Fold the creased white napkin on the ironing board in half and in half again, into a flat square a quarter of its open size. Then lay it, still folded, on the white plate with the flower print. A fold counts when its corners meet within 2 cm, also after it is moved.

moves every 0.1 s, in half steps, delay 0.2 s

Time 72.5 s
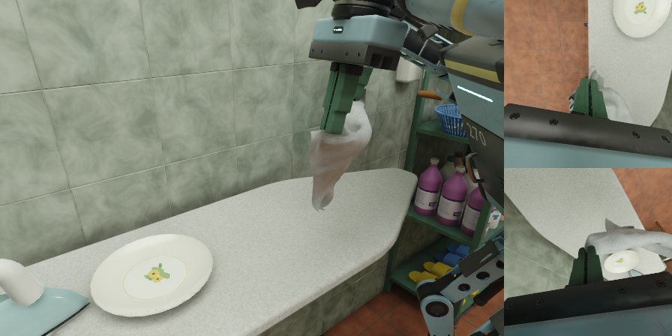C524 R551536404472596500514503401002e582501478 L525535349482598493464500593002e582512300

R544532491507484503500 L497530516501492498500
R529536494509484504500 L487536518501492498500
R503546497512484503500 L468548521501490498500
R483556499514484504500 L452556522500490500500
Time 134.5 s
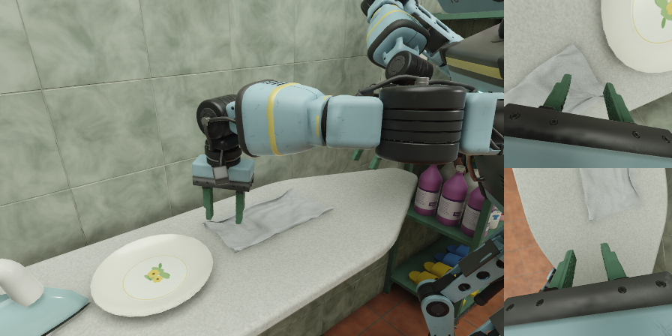C524 R563575420462592489444486581040e590487494 L483591391495600505401494513053e552531349

L488490512511464496500
L486488511511464496500
L486490511512464497500
L486490511512464497500
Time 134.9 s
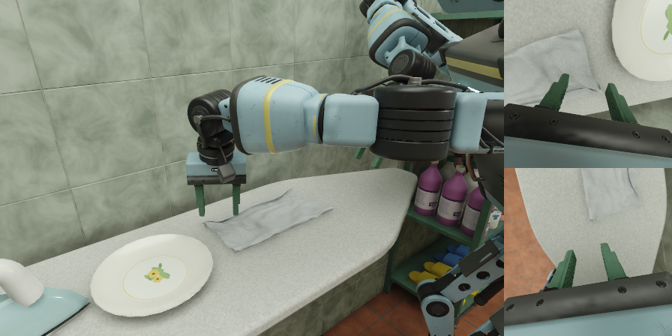C524 R563575420462592489444486582040e590487493 L480589393496599512401498486058e551532353

L486490511511466496500
L486490511511464496500
L486490511510466498500
L490492508510472498500
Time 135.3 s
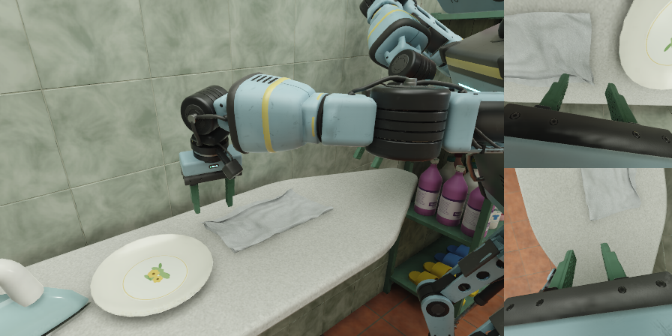C524 R563575420462592489444486582040e590487493 L477587396494598519408503460058e551532355

L493494506507480499500
L497496503503490499500
hold
L499500502
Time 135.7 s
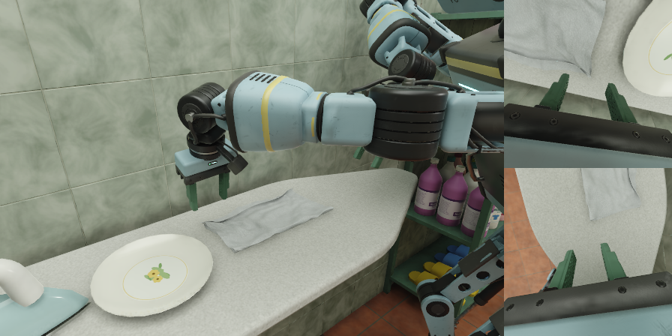C524 R563575420462592489444486582040e590487493 L475585397492597524418507444058e551532356

L500502500500500500500
L501504498500500500488
L506520492499500502500
L515538487498500504478e503506451
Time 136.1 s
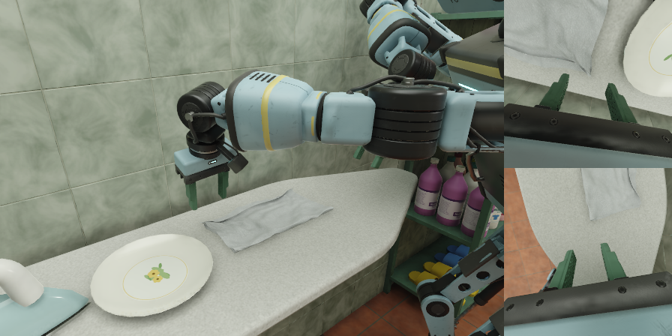C524 R563575420462592489444486582040e590487493 L475585398492597523418507443058e551532356

L516548483498500504500
L513550486498500504500
L509554491497500503500
L504552495497500503500
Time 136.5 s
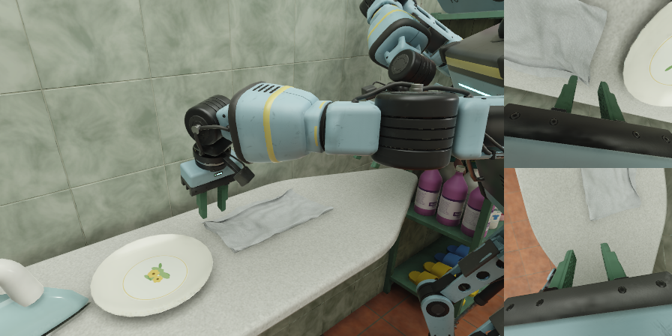C524 R563575420462592489444486582040e590487494 L477593395490597522418504443033e552535347

L503544499
L501532498499500502504
L502516501
L504508502500500500504
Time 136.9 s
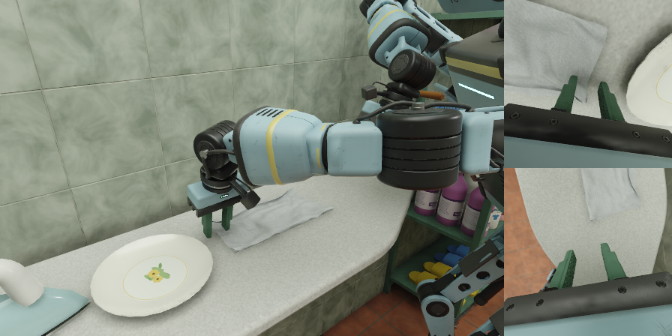C524 R563575420462592489444486582040e590487493 L478603394488597521418502443035e552539346

L505508504
L505508504
hold
L504508502
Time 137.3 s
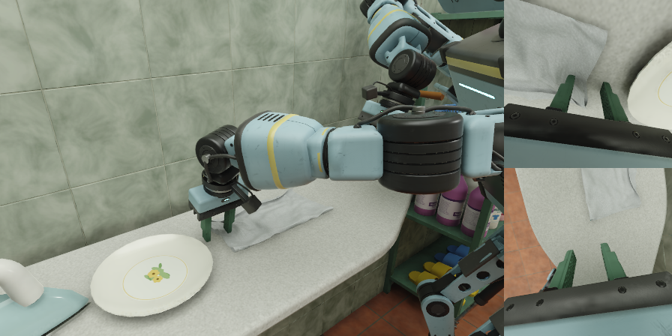C524 R563575420462592489444486582040e590487493 L479604394487597521418502443041e552539345

hold
hold
hold
L505508504501500498496
L510510507502500496487
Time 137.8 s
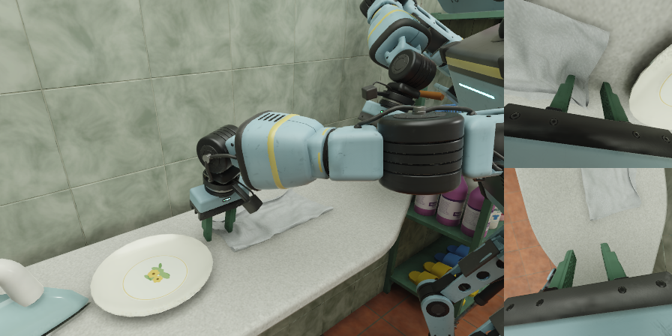C524 R563575420462592489444486582040e590488493 L479604394487597521418502443041e552539345

L510508507503500495500
L508508506503500495490
L510508507
L512508508502502496491
